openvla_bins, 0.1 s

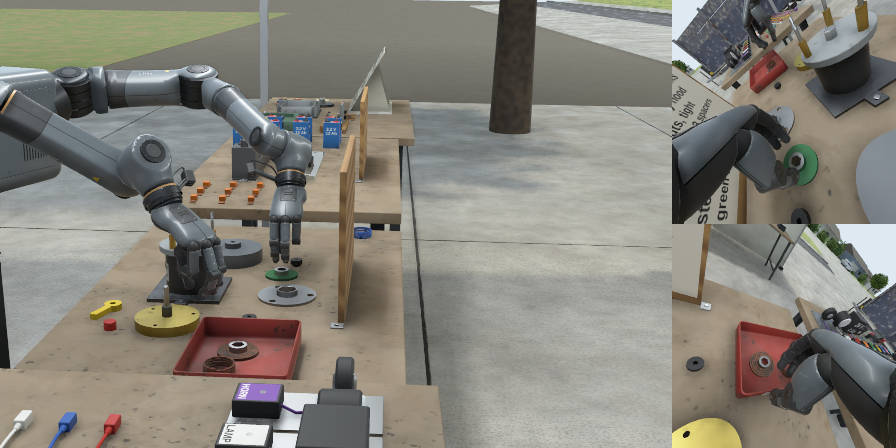R -225 98 1420, -1 96 26, 77 18 -62, 30, tips 17 23 123, 26 70 124, 6 70 124, -13 40 67. L -114 57 1795, -1 96 26, 0 -26 96, 40, tips 16 -19 123, 26 -75 125, 6 -75 125, -13 -40 66. Base. Camera 591, 1 -96 -27

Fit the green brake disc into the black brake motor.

128 128 128 128 128 128 80 128 128 128 128 128 128 128 128 128 128 128 128 128 134 130 128 128 128 105 128 128 128 128 128 128 128 128 128 128 128 128 128 128 128
